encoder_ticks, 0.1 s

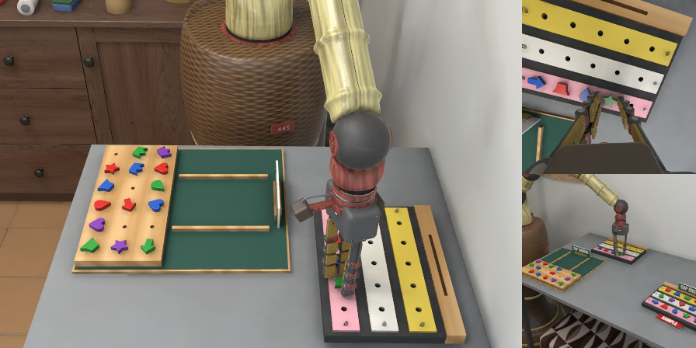R joints 10 43 23 60 0 54 -96, 758 -123 48, 0 0 -100, 100 -5 0, 34. Torso joints 268. Base. Camera 1393 -511 871, -72 28 -64, 35 94 1
2157,2535,2305,2735,2046,2663,952,34,268,0,0,2048

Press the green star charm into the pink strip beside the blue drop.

2156,2529,2302,2736,2045,2670,953,34,268,0,0,2048
